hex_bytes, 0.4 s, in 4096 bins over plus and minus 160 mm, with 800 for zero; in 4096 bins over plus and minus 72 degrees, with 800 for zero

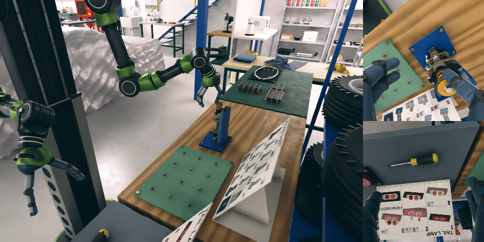R -356 501 465, 50 82 -29, 50 0 86, 126, tips 0 -75 146, 12 74 147, -12 74 147. L 143 465 1015, 0 100 0, 93 0 37, 65, tips 0 38 145, 12 -44 146, -12 -44 146. Base. Camera 1581, 0 49 87, 100 -1 0

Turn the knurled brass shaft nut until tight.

7F680580B8008008000008008008008008008008008008007448AB80F80080080065180084D8098008008008008008008038027FF
